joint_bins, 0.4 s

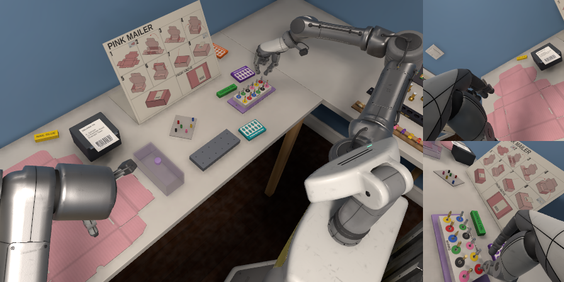R joints 69 109 -81 97 136 -44 -42, 525 -605 80, 4 7 -100, 87 48 7, 3, tips 16 36 134, 17 65 135, 7 47 77, -11 44 70. L joints 98 88 -55 109 -86 91 -134, 509 280 335, 0 0 -100, -100 0 0, 104, tips 9 10 133, 25 -112 135, 6 -113 135, -11 -113 131. Torso joints 519. Camera 143 417 977, 30 -54 -78, -82 -56 7

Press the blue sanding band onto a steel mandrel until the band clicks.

134 121 142 168 75 138 200 13 128 128 128 128 129 128 128 128 128 128 128 129 128 128 128 128 128 128 128 255 128 128 128 128 128 128 128 128 128 128 128 128 128
